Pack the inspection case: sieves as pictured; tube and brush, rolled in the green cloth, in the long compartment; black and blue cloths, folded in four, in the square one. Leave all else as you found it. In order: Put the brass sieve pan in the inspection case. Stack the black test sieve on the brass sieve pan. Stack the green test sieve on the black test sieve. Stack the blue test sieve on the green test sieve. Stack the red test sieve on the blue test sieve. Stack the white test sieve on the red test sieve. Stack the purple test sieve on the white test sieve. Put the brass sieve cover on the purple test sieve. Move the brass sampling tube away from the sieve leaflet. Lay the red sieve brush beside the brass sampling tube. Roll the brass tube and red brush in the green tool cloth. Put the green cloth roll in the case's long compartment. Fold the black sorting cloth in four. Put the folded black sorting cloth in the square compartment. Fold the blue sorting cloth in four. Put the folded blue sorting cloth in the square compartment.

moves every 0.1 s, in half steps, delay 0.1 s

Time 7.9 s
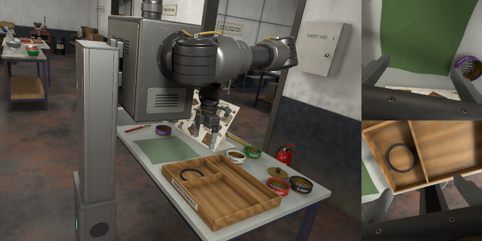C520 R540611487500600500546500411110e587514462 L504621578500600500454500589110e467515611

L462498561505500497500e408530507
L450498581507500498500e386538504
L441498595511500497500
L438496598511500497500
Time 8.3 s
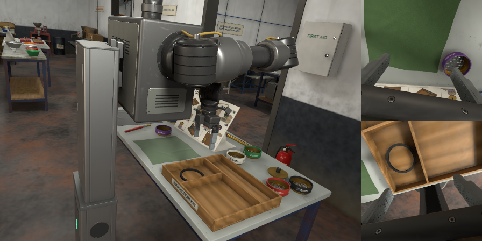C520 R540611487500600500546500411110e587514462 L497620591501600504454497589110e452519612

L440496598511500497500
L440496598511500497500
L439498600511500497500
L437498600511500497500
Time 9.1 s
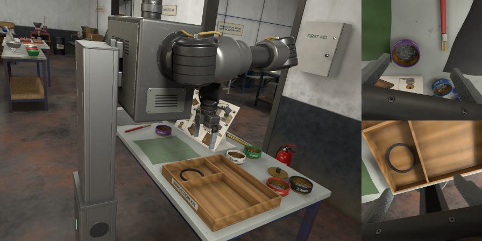C520 R540611487500600500546500411110e587514462 L472620630505598517454487588110e417524604

L447496588509500497500
L453498575509500499500
L466498556507500498500
L476496543
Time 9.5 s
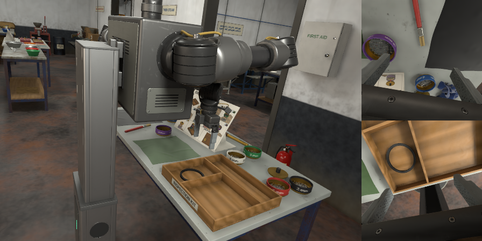C520 R540611487500600500546500411110e587514462 L462619646507597523453483587110e411525601

R501500498 L487498521503500499500
L495498509
hold
hold
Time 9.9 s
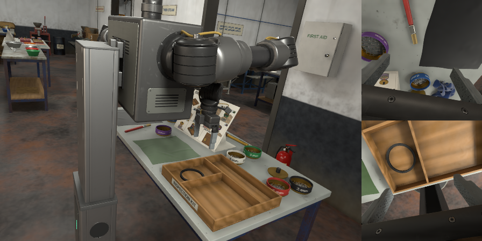C520 R540611487500600500546500411110e587514462 L460619651508597524453482587110e410525601

L501500498
hold
hold
L501500498
hold
hold
L501498498
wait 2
E508500
E531500
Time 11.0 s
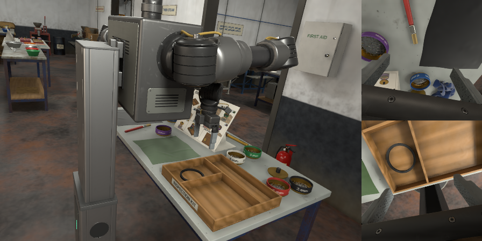C520 R540611487500600500546500411110e587514462 L460619650508597524453482587110e410525601

E564500
E599500
E625500
E636500
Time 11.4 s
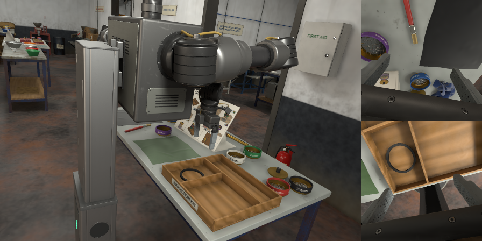C520 R540611487500600500546500411110e587514462 L460619650508597524453482587110e410525601

E630500
E608500
E573500
hold
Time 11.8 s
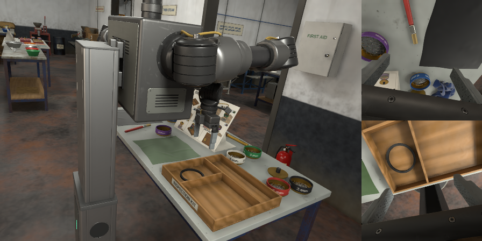C520 R540611487500600500546500411110e587514462 L460619650508597524453482587110e410525601

hold
hold
hold
hold
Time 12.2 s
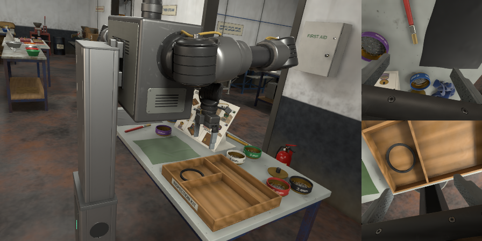C520 R540611487500600500546500411110e587514462 L460619650508597524453482587110e410525601

hold
R502500495500494500497 L506500489501504502500
R507500491500484500491 L512498476499508503500
R510502483500474500500 L520496459497514503500
R515502479500468500494 L525496446497520503500e495506493
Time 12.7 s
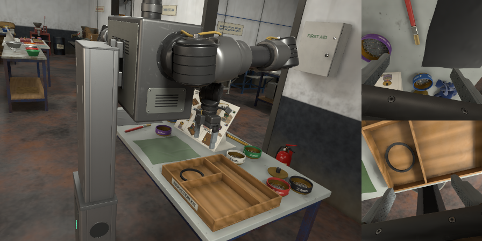C520 R540611486500600500552500414101e588514461 L461619647508597524457482588110e410525601

R515502474500462500500 L529496438497524503500
R517502473500460500493 L532496435495524504500
R515502472500458500500 L530496436493524505500
R513504475500460500494e511482485 L532496437495524504500
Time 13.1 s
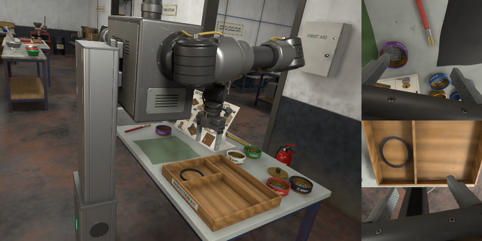C520 R544611480500600500574500433088e591514456 L468618634508598520473483595110e410525600

R512504478500464500500e476418514 L530496436495524504500
R510502487500478500500e463408526 L529496438495524504500
R506498493 L515498459497516503500
L506500482
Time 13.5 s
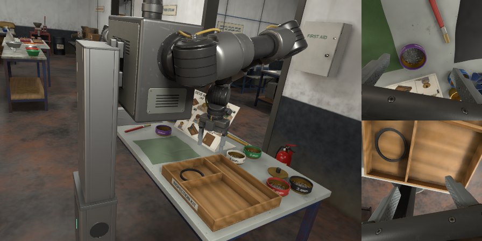C520 R546612477500600500584500446082e588503458 L473617624508598516487485598110e412525601

L503500497
R502500499
hold
hold
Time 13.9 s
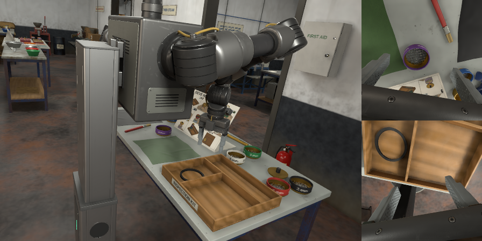C520 R546612477500600500584500446082e587501458 L473617623508598516488485598110e413524602

hold
R498498501 L496500502
hold
hold
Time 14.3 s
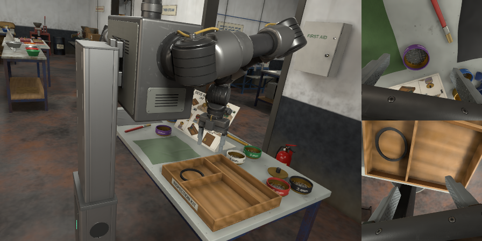C520 R545612477500600500584500446082e587501459 L473617623508598516488485598110e412525602

R499500498
hold
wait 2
R502500499500504500500
R506500500501512502500
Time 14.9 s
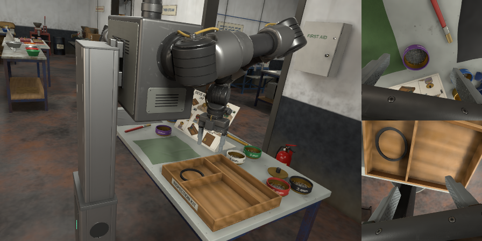C520 R545612477500600500584500446082e587501459 L473617623508598516488485598110e412525602

R510498498502522504500
R513498499503530503500e523510473 L502498499
R516498498504540505500e529514464
R522498495505550507500e535518453
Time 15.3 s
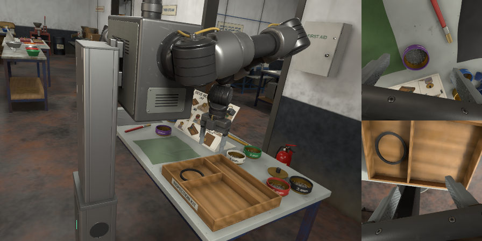C520 R547611477499600501577502436082e590502456 L473617623508598516488485598110e412525602

R527498493503560507500e540518445
R530498490504568509500e542522435
R536500487502578510500e544526428
R543500482503586512500e542528418
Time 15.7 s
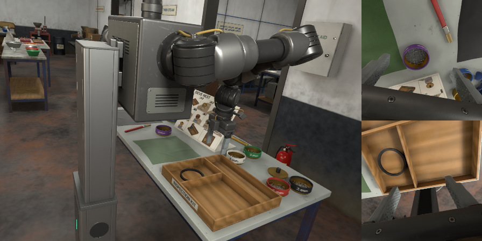C520 R552611476495600505547507412082e597506446 L473617623508598516488485598110e412525602

R547502476501592513500e541534410
R552504470500600515500e538538398
R554506463498604516500e535540390
R557508455498610516500e528538385
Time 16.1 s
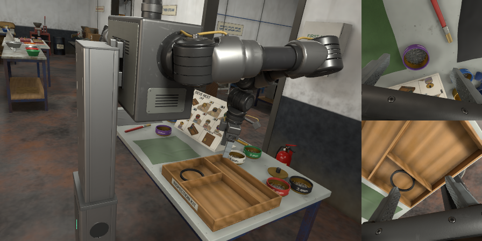C520 R562612471490599511477508403082e607514422 L473617623508598516488485598110e412525602

R560510445496614517500e520540377 Le500500500
R563512437494620518500e512542372
R563514426492622518500e503540367
R561514416491624519500e492534367 L500498500
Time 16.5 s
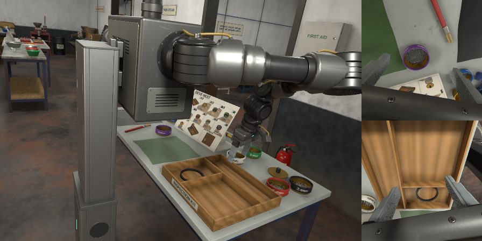C520 R572613462489598516421501439082e609520404 L473617623508598516488485598110e412525602

R557518407491624519500e482536362
R552518401490624517500e473532366
R546518392489622515500e464526370
R541518385487622516500e455520376
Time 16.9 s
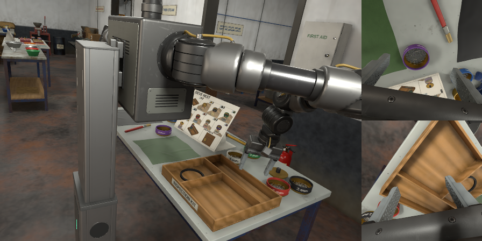C520 R584616444491598518403487519082e606526377 L473617623508598516488485598110e412525602

R535514381487620516500e447514383
R529514377486616514500e441512390
R522512374488612512500
R516510377487606510500
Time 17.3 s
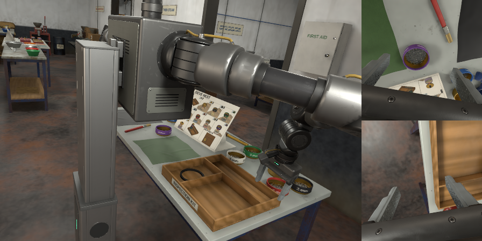C520 R591619421494599516449484584082e596530354 L473617623508598516488485598110e413524602

R508506382488600507500
R503502386487594505500
R498498390487588505500
R494498401489578505500
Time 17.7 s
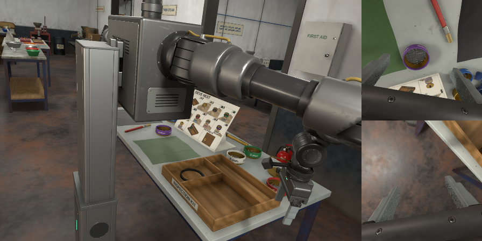C520 R593621395498600510523491597082e580528333 L473617623508598516488485598110e412524602

R490498409490572502500
R491496420489562500500
R491494430491552499500
R492494445494542500500
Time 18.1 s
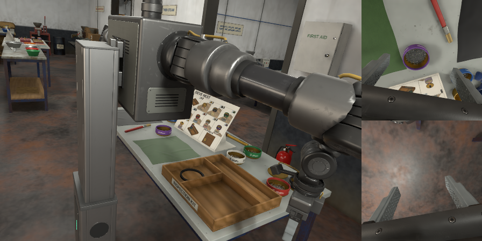C520 R591620380500600504561497579082e572526326 L473617623508598516488485598110e412524602

R493496457494532500500
R495496472496522500500
R498498484498512501500
hold
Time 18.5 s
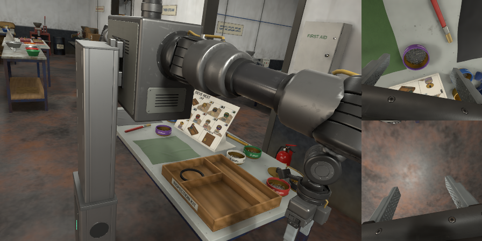C520 R590619371500600500578500562082e566524321 L473617623508598516488485598110e412524602

hold
hold
hold
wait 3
L507500484498506501500
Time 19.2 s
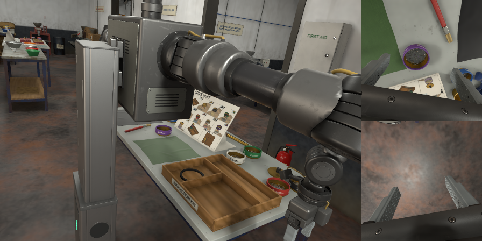C520 R590619370500600500579500561082e565524321 L473617623508598516488485598110e412524602

L516502465497514503500
L529502440495524504500
L538502424494530507500
L543502411494534507500
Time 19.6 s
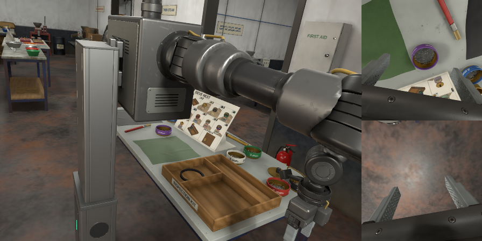C520 R590619370500600500579500561082e565524321 L477618615508599513499487599110e415524603

L545504404492536508500
L544504402492536508500
Re500502500 L546504401492538508500e591488527
L545504404492538508500e604486526
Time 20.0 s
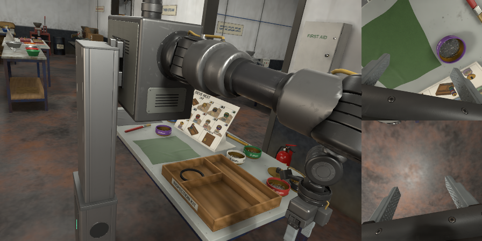C520 R590619370500600500579500561082e565524321 L486618594505600506527493596110e432523609

L544502408492536508500
L540502414492532508500
L534502425493528505500
L525502444494520502500
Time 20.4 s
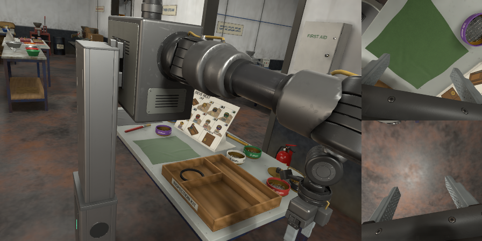C520 R590619370500600500579500561082e565525321 L494619577501600502548498588110e453521612

L516502461496516502500
L509500479
L503500492498504501500
hold
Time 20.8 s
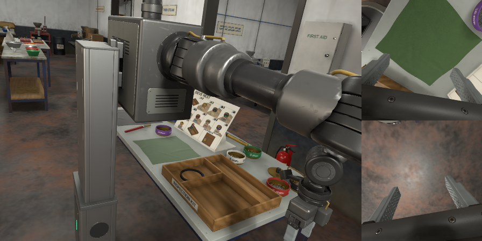C520 R590619370500600500579500561082e565525321 L496619572500600500554500584110e459522611

L500500500
hold
R500500500500500500460
R500500500500500500460
R500500500500500500460
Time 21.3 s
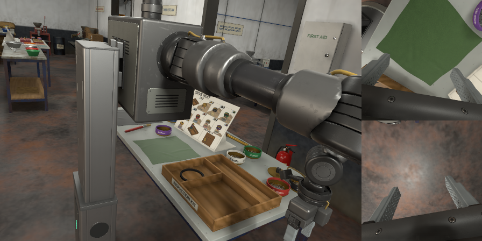C520 R590619370500600500579500561068e565525321 L496619572500600499554500584110e459522611

R500500500500500500460
hold
hold
hold
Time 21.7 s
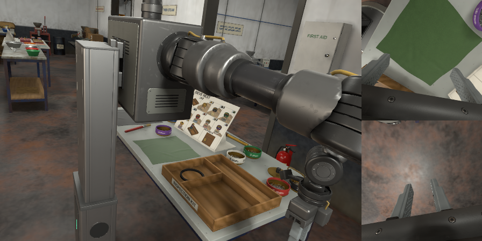C520 R590619370500600500579500561028e565525321 L496619572500600499554500584110e459522611

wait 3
E493501
E473503
E442506
E407510
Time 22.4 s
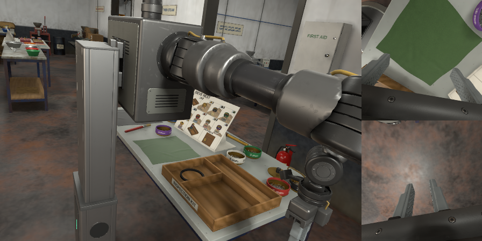C520 R590619370500600500579500561028e565525321 L496619572500600499554500584110e459522611

E376514
E354517
E344518
E347518
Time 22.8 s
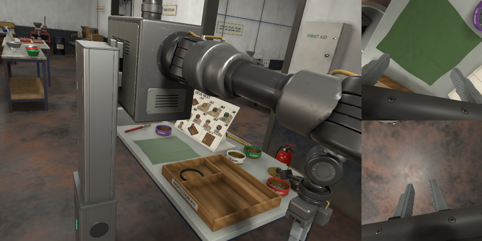C520 R590619370500600500579500561028e565525321 L496619572500600499554500584110e459522611

E361516
E386513
E420509
hold
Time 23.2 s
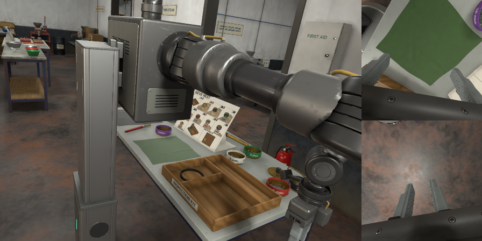C520 R590619370500600500579500561028e565525321 L496619572500600499554500584110e459522611

hold
hold
hold
hold
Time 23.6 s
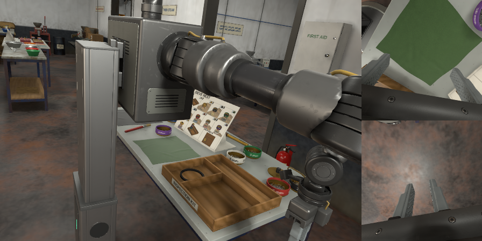C520 R590619370500600500579500561028e565525321 L496619572500600499554500584110e459522611

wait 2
B500500503
B500500515
B500500533
R500500504 L498500502 B500500551
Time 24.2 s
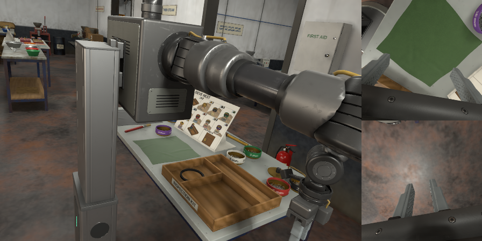C520 R592619373500600501578500563028e567525322 L493619572500600500552500585110e457522611

R500498506 L496502504 B500500563
R500498506 B500500568
B500500568
B500500560
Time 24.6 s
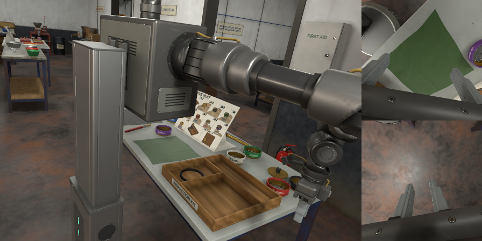C520 R604619396500600500566500576028e587525340 L471619575500600499536501593110e431522607

B500500549
B500500532
L502498499 B500500514
R501500496 L504498499 B500500503
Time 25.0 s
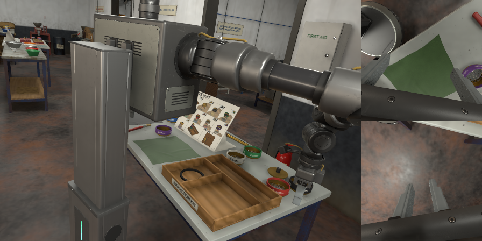C520 R609619413500600500556500583028e602525359 L456619575500600499524500597110e408522600

B500500501
B500500503
R498500499 B500500506
B500500508
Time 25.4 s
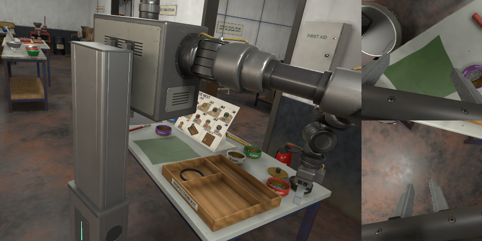C520 R610619413500600500555500583028e602525359 L456619574500600500524500597110e408522600

B500500509
B500500510
B500500511
B500500513
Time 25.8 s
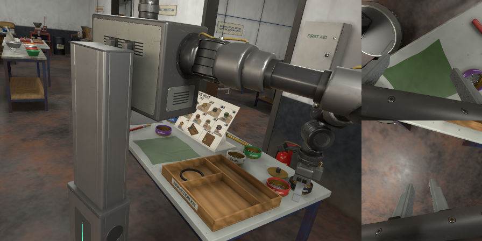C520 R610619418500600500553500585028e605525363 L452619574500600499521500598110e403522598

B500500514
B500500515
B500500516
B500500517
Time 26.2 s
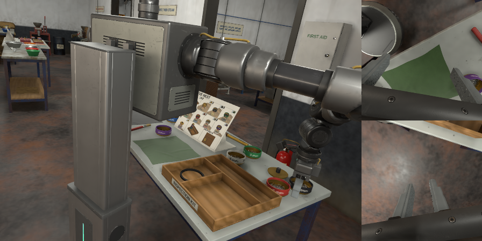C520 R612619423500600500550500587028e607525368 L447619573500600500517500598110e399522596

B500500518
B500500518
B500500519
R500500500 B500500519
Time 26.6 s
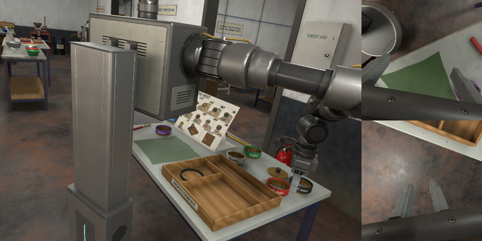C520 R613619430500600500545500589028e611525374 L441619572500600500512500599110e392522592

B500500519
B500500518
B500500519
B500500519
